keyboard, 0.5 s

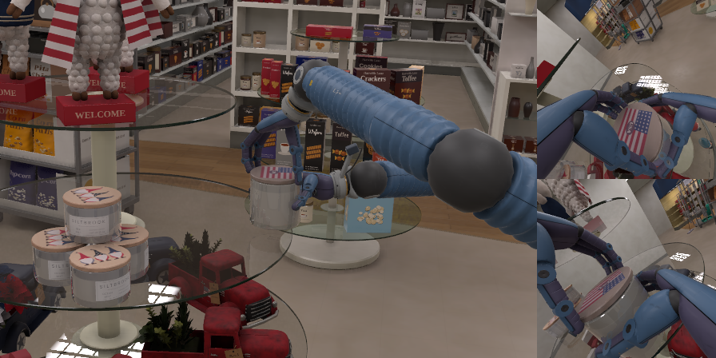R 34 513 1473, -65 17 -74, -76 0 66, 105, tips 15 -19 141, 22 101 142, 5 101 142, -11 103 138. L 39 455 1475, 1 100 0, 75 0 -66, 105, tips 15 15 142, 23 -105 142, 6 -106 142, -11 -101 137. Camera 588, 1 30 95, 100 -4 0

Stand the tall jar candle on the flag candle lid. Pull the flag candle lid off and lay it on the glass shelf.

R> x15 L> r16 s1 x14 thumb 0 1 1 index 0 1 0
